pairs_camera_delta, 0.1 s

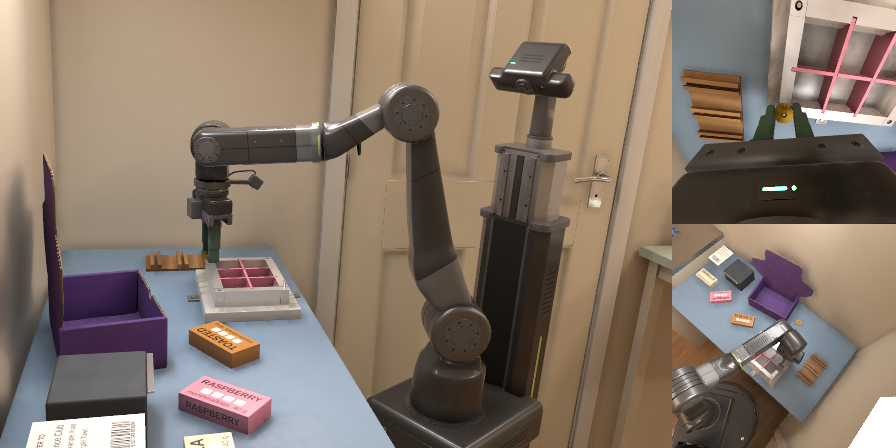R -248 59 1332, -7 96 26, 47 26 -84, 24. Base. Camera 487, 7 -96 -26

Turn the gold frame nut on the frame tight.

position x=+0 y=+0 z=-1 rotation rx=-0.1 ry=+0.7 rz=+0.4 grip=+12 | base forward=+0 left=+0 turn_left=+0.0
